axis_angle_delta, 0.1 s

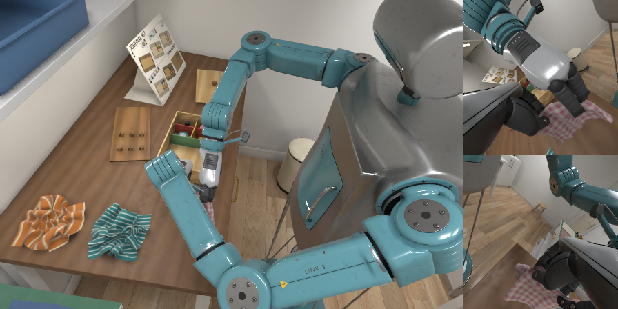R 389 -1 193, 0 0 -100, 5 100 0, 0, tips 16 43 122, 20 58 124, 4 57 124. L 464 -4 194, -1 -1 -100, 2 100 -1, 0, tips 16 -42 122, 20 -56 125, 4 -56 124. Base. Camera 377 501 853, -4 -72 -70, -99 -8 14

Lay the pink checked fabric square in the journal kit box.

right position: 0.2 0.0 -0.8; rotation: 0.98 0.22 0.00 1.8; thumb: 0.2 1.8 -0.8; index: 0.0 -1.4 -0.6; middle: 0.1 -0.6 -0.3
left position: 0.2 0.1 -0.9; rotation: 0.09 0.18 0.98 0.2; thumb: 0.2 -2.0 -0.9; index: 0.0 1.4 -0.6; middle: 0.0 0.6 -0.3
